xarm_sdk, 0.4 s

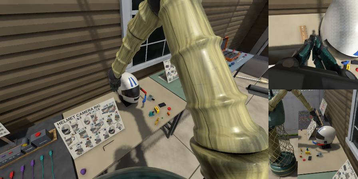R 833 -40 1122, 49 5 -87, 0 -100 -5, 6. Base. Head -15 40. Camera 132 -23 1685, 74 -19 -64, -26 -97 0
arm.set_servo_cartesian([833.3, -40.2, 1122.4, -176.6, -29.0, -1.5])
arm.set_gripper_position(47)
base.move(0.0, 0.0, 0.0)
head.move(-14.8, 40.1)

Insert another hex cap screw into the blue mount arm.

arm.set_servo_cartesian([796.5, -109.0, 1145.4, -194.5, -29.9, 32.5])
arm.set_gripper_position(0)
